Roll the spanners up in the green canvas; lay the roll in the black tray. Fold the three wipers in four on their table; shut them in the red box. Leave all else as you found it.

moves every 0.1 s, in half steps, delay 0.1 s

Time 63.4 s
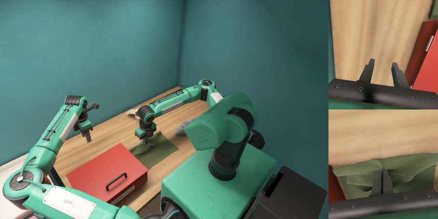C537 R485700438492599509573500569002e569636480 L413679423500600500569500427040e408634329

R510474489523500522500
R512480488523500522500
R513484486523500522500e504482497
R513486486523500522500e503488499
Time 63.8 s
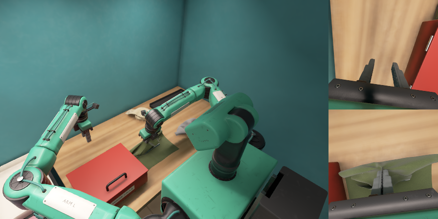C537 R487696436477595524573500569002e571633480 L413679423500600500569500427040e408634329

R513488486523500520500e495494497
R516492486523500520500
R515494483524500523500
R515496483523500522500
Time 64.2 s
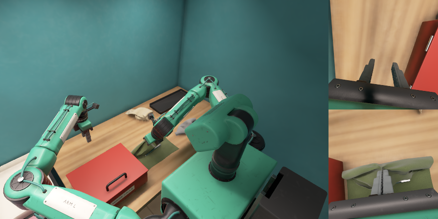C537 R490694433461583541573500569002e570631479 L413679423500600500569500427040e408634330

R514496485520500519500
R512498488515500514500
R509498491512500512500
R506500492507500508500
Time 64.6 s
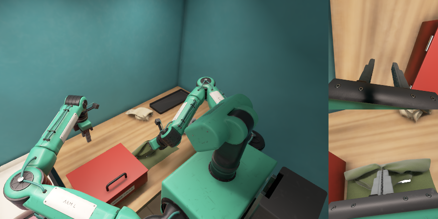C537 R493694430452572550573500569002e566633479 L413679423500600500569500427040e408634330

hold
hold
hold
hold
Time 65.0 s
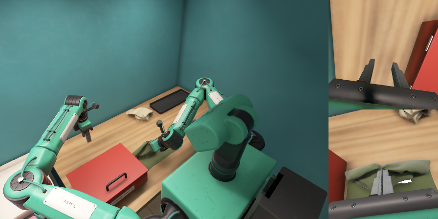C537 R493694430451571551573500569002e565634479 L413679423500600500569500427040e408634330

hold
R502500501
hold
hold
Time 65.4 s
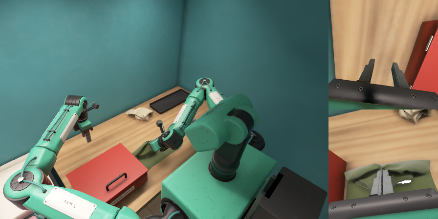C537 R493694430451571551573500569002e566634479 L413679423500600500569500427040e408634330

hold
R498486504505500504500e499486497
R491474509511500510500e495482496
R488464512515500514500
R487460514520500519500
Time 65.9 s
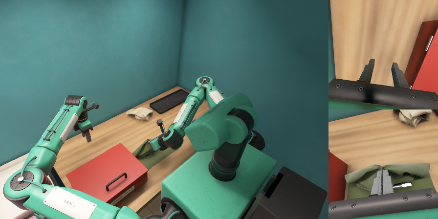C537 R491691431448566555573500569002e565631478 L413679423500600500569500427040e408635330

R488464512523500522500
R491476509523500522500
R495482506523500522500e482504496
R495482506523500522500e478500491
